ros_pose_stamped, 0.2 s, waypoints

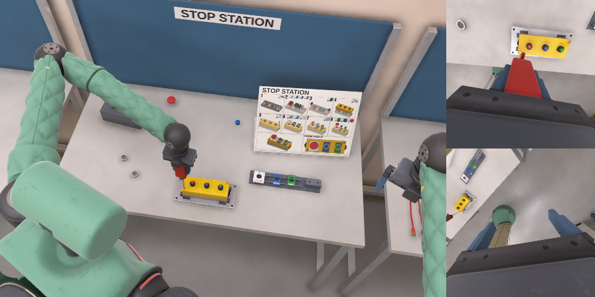R 605 -533 650, 0 0 -100, 0 -100 0, 110. L 530 124 224, 0 0 -100, 35 -94 0, 42. Base. Camera 1 -429 1525, 45 31 -84, 59 -80 2
right_pose: {position: {x: 0.6045, y: -0.5333, z: 0.6497}, orientation: {x: -1.000, y: 0.000, z: 0.001, w: 0.001}}
right_gripper: {position: 0.1100}
left_pose: {position: {x: 0.5304, y: 0.1243, z: 0.2242}, orientation: {x: 0.984, y: 0.176, z: 0.000, w: 0.001}}
left_gripper: {position: 0.0418}
base: {forward: 0.0000, left: 0.0000, turn_left: 0.000}

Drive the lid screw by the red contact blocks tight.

right_pose: {position: {x: 0.6046, y: -0.5331, z: 0.6497}, orientation: {x: -1.000, y: 0.000, z: 0.001, w: 0.000}}
left_pose: {position: {x: 0.5301, y: 0.1251, z: 0.2251}, orientation: {x: 0.984, y: 0.176, z: 0.000, w: 0.002}}
left_gripper: {position: 0.0309}
